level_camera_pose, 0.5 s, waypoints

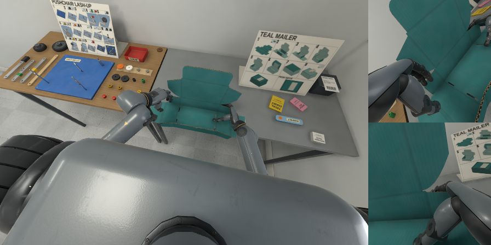R 198 626 361, -71 54 44, 38 -23 89, 96, tips 17 -11 121, 29 104 124, 6 105 124, -18 104 121. L -97 537 347, 10 98 14, -56 18 -81, 47, tips 17 -15 123, 26 -79 125, 6 -79 124, -15 -79 121. Base. Head 12 66. Camera 1455, 0 91 42, 100 0 0
R550657340429554544538477589096t500500500i500500500m500500500r500500500 L476634337510598514444518419047t500500500i500500500m500500500r500500500 B500500500 E500500

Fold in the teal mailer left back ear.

R547660340426551544539480590092t499503502i499494502m500497501r501492500 L459638342549586515461537416048
